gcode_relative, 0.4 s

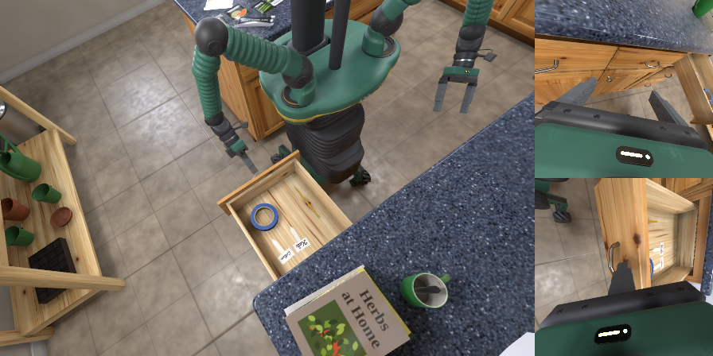R 139 -482 96, 68 11 -73, 72 11 69, 0. L 413 247 180, 53 -52 -67, -43 -85 32, 110. Base. Camera 639 -594 1006, -43 14 -89, 54 83 -13

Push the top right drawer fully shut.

T1 G91 G1 X4.6 Y0.3 Z-1.7
